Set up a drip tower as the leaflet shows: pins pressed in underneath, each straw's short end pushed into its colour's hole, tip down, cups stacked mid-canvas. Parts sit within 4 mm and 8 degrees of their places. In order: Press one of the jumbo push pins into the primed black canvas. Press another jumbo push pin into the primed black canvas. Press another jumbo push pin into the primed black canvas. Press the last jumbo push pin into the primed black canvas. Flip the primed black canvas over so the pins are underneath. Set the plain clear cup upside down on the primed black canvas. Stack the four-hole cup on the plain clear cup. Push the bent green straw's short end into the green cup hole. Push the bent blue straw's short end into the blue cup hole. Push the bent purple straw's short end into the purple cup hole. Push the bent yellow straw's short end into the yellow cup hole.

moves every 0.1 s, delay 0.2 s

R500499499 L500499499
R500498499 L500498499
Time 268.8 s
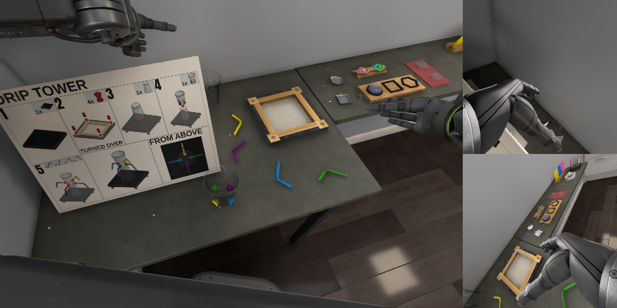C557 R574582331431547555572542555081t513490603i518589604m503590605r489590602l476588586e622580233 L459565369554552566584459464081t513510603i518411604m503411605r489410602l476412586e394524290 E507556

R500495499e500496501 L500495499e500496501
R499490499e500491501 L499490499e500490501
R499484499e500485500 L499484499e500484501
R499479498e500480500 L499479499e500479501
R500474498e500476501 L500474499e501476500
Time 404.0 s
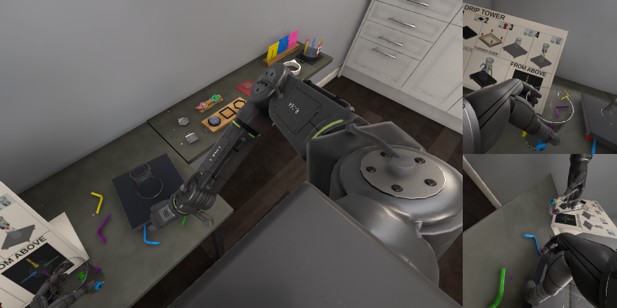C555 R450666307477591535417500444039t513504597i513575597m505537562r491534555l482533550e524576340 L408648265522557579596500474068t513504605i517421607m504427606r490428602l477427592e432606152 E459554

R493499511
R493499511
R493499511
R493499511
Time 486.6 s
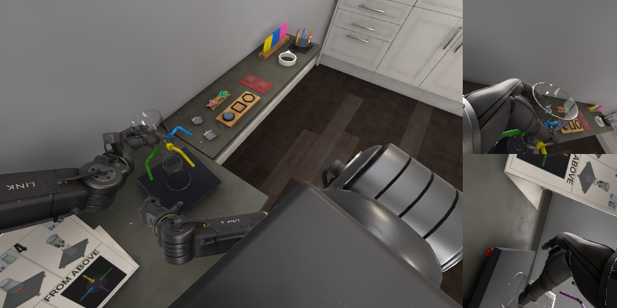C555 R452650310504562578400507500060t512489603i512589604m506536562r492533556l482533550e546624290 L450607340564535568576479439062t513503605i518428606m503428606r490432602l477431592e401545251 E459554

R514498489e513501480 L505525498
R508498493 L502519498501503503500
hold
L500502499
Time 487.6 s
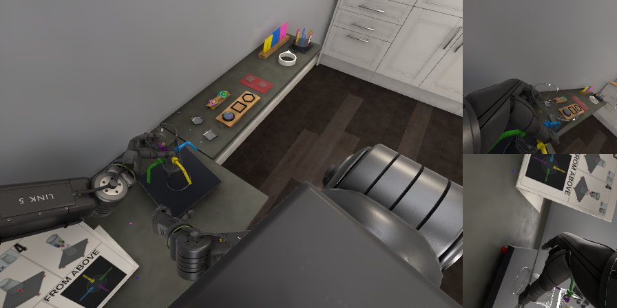C555 R459649305505562578400507500060t512489603i512589604m506536562r492533556l482533550e554624280 L454617340569545557564497424062t513503605i518429606m503429606r490432602l477431592e402552253 E459554

hold
L500503499500500501500t501493501
L500508499501500502500
L500510499
R500500499 L500509499
L500506500
L501505499
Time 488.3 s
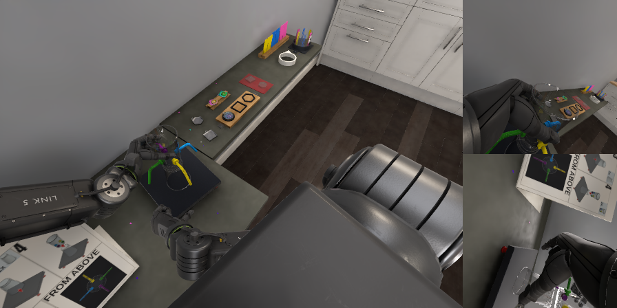C555 R459649305505562578400507500060t512489603i512589604m506536562r492533556l482533550e554624280 L454619340568546557564499424062t513503605i518428606m503429606r490433602l477431592e403553253 E459554

L501503499
hold
hold
Lt499495501i500503500m500501500
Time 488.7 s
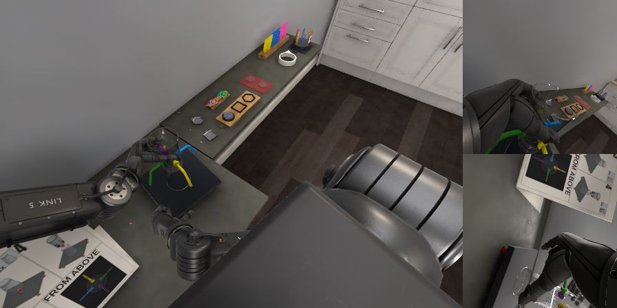C555 R459649305505562578400507500060t512489603i512589604m506536562r492533556l482533550e554624280 L454622340568546557564499424062t514503605i518428606m503429606r490433602l477431592e403555253 E459554

Lt500498500i500501500r500501500
Lt500501500i500499500m500499500r500499500
Lt500501500i500499500m500498500r500498500l500498500
Lt500502500i500498500m500497500r500497500l500497500
Lt500502500i500497500m500497500r500497500l500497500
Lt500505499i500492500m500493500r500493500l500496500
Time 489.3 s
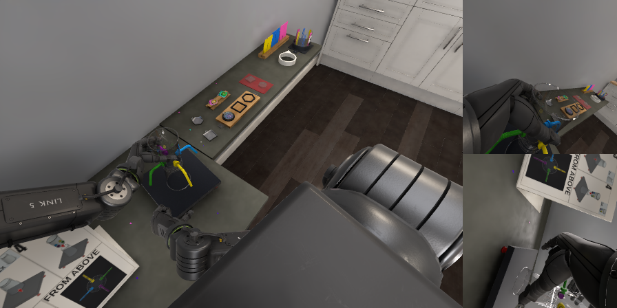C555 R459649305505562578400507500060t512489603i512589604m506536562r492533556l482533550e554624280 L454622340568546557564499424066t514505605i518427606m503427606r490431602l477429592e403555254 E459554

Lt500510495i500485498m500483499r500484500l500488496
Lt500514493i500482495m500480496r500476496l499480490
Lt499511494r500482496
Lt499506497r500489497
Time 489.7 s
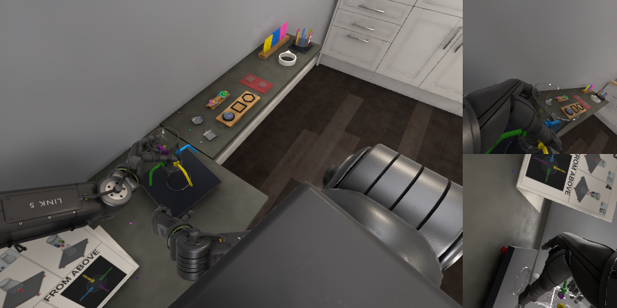C555 R459649305505562578400507500060t512489603i512589604m506536562r492533556l482533550e554624280 L454622340568546557564499424081t514512602i518415605m503415606r489419603l477420590e403555254 E459554

Lt499500500
L499498498t500497502
L495492494t500496502
L490485490
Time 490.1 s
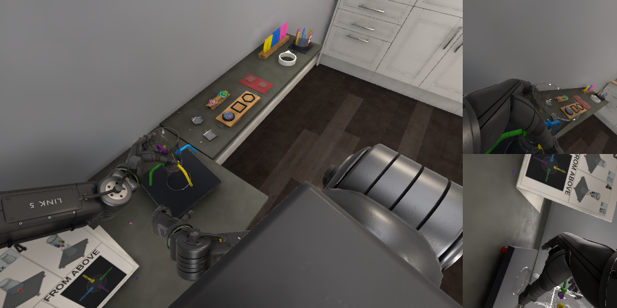C555 R459649305505562578400507500060t512489603i512589604m506536562r492533556l482533550e554624280 L454622340568546557564499424081t513520598i518405601m503404602r489404599l476407582e403555254 E459554

L487480487
L485477486
L486479487
R502499498 L488480487
